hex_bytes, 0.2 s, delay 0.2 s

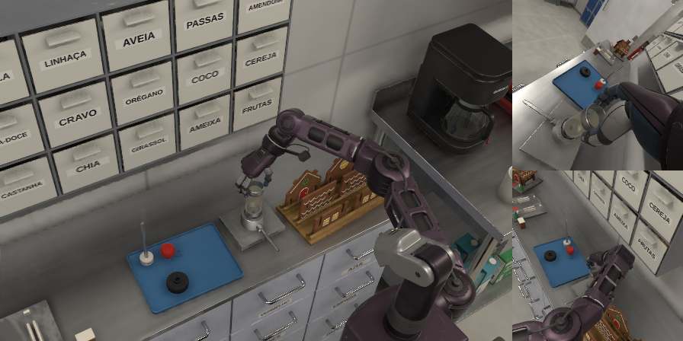R 70 1161 1014, 0 100 0, -85 0 -52, 50, tips 12 8 104, 20 71 105, 5 71 105, -8 34 55, -18 33 50. Base. Camera 1322, 5 73 68, 100 -6 0

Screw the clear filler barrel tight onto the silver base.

8007FC8057F88058628DE8017FD8018007CD8008007CE801800800800800800800800800800
